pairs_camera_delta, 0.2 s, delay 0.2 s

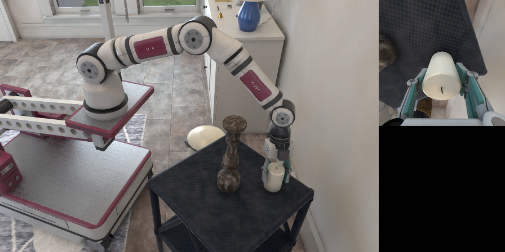R 297 176 1049, 3 88 48, 99 -10 11, 59. Camera 1365, -1 -78 -62

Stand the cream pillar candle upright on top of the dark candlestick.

position x=-2 y=-56 z=-45 grip=-15
